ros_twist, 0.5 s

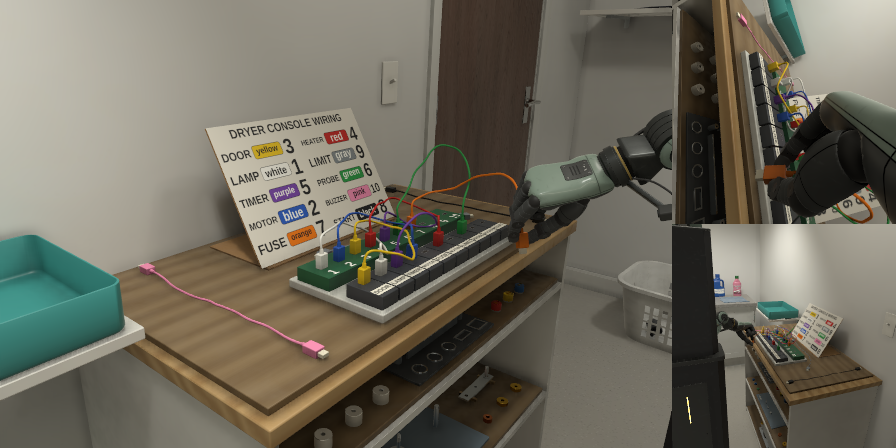R 324 -362 952, -20 -51 -84, 73 -65 22, 2, tips 19 41 148, 22 71 150, 8 54 76, -13 52 67. Base. Camera 1201 -50 1267, -73 -60 -32, -64 77 0

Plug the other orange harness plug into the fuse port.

twist: {linear: {x: 0.088, y: -0.159, z: 0.169}, angular: {x: -0.50, y: 0.01, z: 0.76}}
gripper: {position: 0.000}
thumb: {thumb_x: 0.000, thumb_y: 0.000, thumb_z: 0.000}
index: {index_x: 0.000, index_y: 0.000, index_z: 0.000}
middle: {middle_x: 0.000, middle_y: 0.000, middle_z: 0.000}
ring: {ring_x: 0.000, ring_y: 0.000, ring_z: 0.000}
cmd_vel: {linear: {x: 0.000, y: 0.000}, angular: {z: 0.000}}
